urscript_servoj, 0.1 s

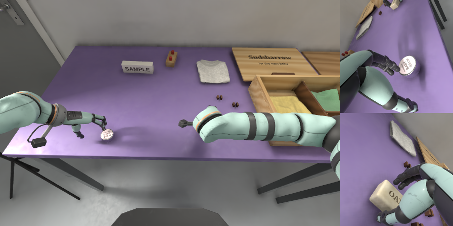R joints 63 46 -73 120 67 -127 152, 475 -141 17, 12 -6 -99, 90 -40 14, 57, tips 12 5 104, 18 74 105, 3 74 105. L joints 30 82 -35 118 107 -53 -13, 422 269 39, 0 -1 -100, -49 87 -1, 62, tips 13 -1 105, 18 -73 106, 4 -77 105. Torso joints 221. Base. Head 0 45. Camera 153 1 515, 59 0 -81, 0 -100 0
servoj([1.1070, 0.8020, -1.2692, 2.1000, 1.1648, -2.2224, 2.6568]) # right
rq_move(76) # right
set_thumb([0.012, 0.005, 0.104]) # right
set_index([0.018, 0.074, 0.105]) # right
set_middle([0.003, 0.074, 0.105]) # right
servoj([0.5277, 1.4278, -0.6163, 2.0592, 1.8701, -0.9224, -0.2312]) # left
rq_move(59) # left
set_thumb([0.013, -0.001, 0.105]) # left
set_index([0.018, -0.073, 0.106]) # left
set_middle([0.004, -0.077, 0.105]) # left
set_torso([0.221])
set_base([0.000, 0.000, 0.0000])
set_head([-0.0004, 0.7855])

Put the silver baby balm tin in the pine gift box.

servoj([1.1049, 0.8007, -1.2715, 2.0998, 1.1615, -2.2235, 2.6591]) # right
rq_move(78) # right
set_thumb([0.013, 0.005, 0.104]) # right
servoj([0.5563, 1.4554, -0.6087, 2.0785, 1.8987, -0.9511, -0.1993]) # left
rq_move(55) # left
set_index([0.017, -0.077, 0.105]) # left
set_middle([0.004, -0.078, 0.105]) # left
set_base([0.000, 0.000, 0.0004])
set_head([0.0012, 0.7851])
